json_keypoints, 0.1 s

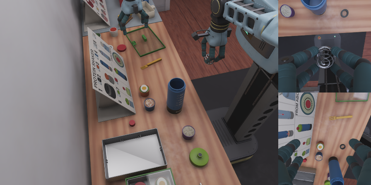R 557 -235 325, 0 0 -100, -99 -17 0, 87, tips 19 -51 131, 19 52 131, -19 51 131, -19 -51 131. L 306 19 294, 1 0 -100, -11 -99 0, 21, tips 19 19 131, 19 -18 131, -19 -18 131, -19 19 131. Base. Camera 683 542 877, -8 -59 -80, -97 24 -8
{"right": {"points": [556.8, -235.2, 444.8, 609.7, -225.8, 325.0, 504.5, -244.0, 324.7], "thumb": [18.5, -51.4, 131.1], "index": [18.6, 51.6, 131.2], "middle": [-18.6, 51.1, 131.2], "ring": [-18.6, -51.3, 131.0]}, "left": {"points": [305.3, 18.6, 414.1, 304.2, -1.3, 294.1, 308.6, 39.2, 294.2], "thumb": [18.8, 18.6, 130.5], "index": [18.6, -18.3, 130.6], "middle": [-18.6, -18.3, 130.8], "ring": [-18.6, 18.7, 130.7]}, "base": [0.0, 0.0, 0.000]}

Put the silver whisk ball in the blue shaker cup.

{"right": {"points": [562.5, -236.7, 441.6, 614.7, -227.4, 321.5, 509.5, -245.5, 321.8], "thumb": [18.2, -52.2, 131.4], "index": [18.6, 51.9, 131.2], "middle": [-18.6, 51.6, 131.2], "ring": [-18.6, -51.7, 131.1]}, "left": {"points": [310.8, 16.5, 412.7, 309.8, 4.3, 292.6, 312.6, 29.9, 292.8], "thumb": [18.6, 15.5, 129.6], "index": [18.6, -12.8, 128.8], "middle": [-18.6, -11.9, 128.8], "ring": [-18.6, 12.8, 128.8]}, "base": [33.3, -21.3, 0.073]}
